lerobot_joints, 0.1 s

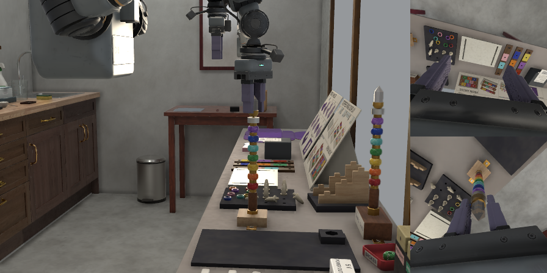R joints 113 7 -107 103 -71 19 46, 415 20 1104, 1 0 -100, -64 -77 0, 31. L joints 17 131 -8 130 -71 37 127, 295 445 1233, 0 0 -100, 0 100 0, 94. Torso joints 656. Base. Camera 409 -1334 1242, -9 98 -15, 100 9 0
{"right_j1.pos": 113.2, "right_j2.pos": 6.5, "right_j3.pos": -107.3, "right_j4.pos": 102.9, "right_j5.pos": -70.8, "right_j6.pos": 18.9, "right_j7.pos": 45.9, "right_grip.pos": 33, "left_j1.pos": 17.2, "left_j2.pos": 131.2, "left_j3.pos": -8.1, "left_j4.pos": 129.9, "left_j5.pos": -71.2, "left_j6.pos": 37.3, "left_j7.pos": 126.8, "left_grip.pos": 100, "t1.pos": 656.0, "forward.pos": 0.0, "left.pos": 0.0, "turn_left.pos": 0.0}

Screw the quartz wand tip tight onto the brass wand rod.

{"right_j1.pos": 113.1, "right_j2.pos": 6.5, "right_j3.pos": -107.2, "right_j4.pos": 102.9, "right_j5.pos": -70.9, "right_j6.pos": 18.8, "right_j7.pos": 46.7, "right_grip.pos": 44, "left_j1.pos": 17.2, "left_j2.pos": 131.2, "left_j3.pos": -8.1, "left_j4.pos": 129.9, "left_j5.pos": -71.2, "left_j6.pos": 37.3, "left_j7.pos": 126.8, "left_grip.pos": 100, "t1.pos": 656.0, "forward.pos": -0.2, "left.pos": -0.1, "turn_left.pos": 0.0}
